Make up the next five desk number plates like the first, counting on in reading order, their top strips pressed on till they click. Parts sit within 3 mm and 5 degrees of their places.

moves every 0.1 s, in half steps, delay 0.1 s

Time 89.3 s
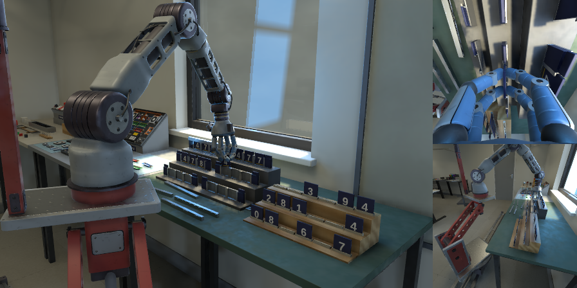C512 R510593609510599488574500567000t518493646i518507646m482507646r482492646e468469554

R499502506506500506500
R500504500513500510500
R504506498515500514500
R506512494515498514500
R506520494512498512500
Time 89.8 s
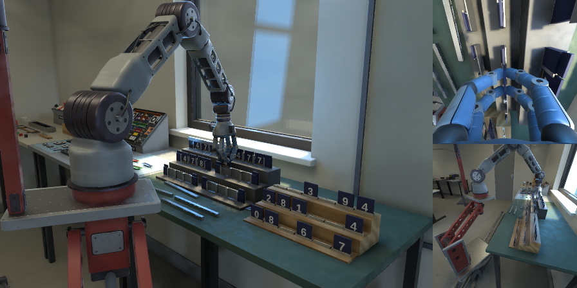C512 R510594609504600495574500567000t518492646i518507646m482507646r482493646e470468553

R503524495508500507500
R502524497
R498516499
R500506500r500515493
R500500500
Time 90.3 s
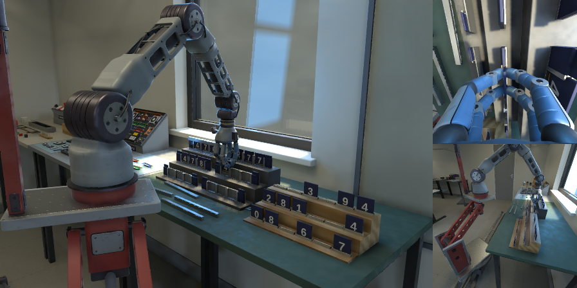C512 R510599609499600501574500567000t518493646i518507646m482507646r482493646e473470552

hold
Rt500508497i500489495m500488495r500511495
R500498500t500503499i500496499m500496499r500504499
Rt500499500i500501500m500501500r500499500
R500498500
R500498500t500499499i500501499
R500496500m500501500r500499500
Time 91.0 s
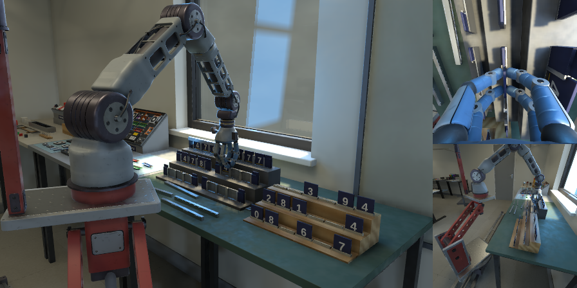C512 R510598609499600501574500567003t518490646i518509646m482509646r482491647e473470552

R501490498t500497500i500503500m500503500r500497500
R504476493t500496500i500504500m500504499r500496499
R510464483
R527470455t500498500m500503500r500497500
R542482425i500502501m500502501
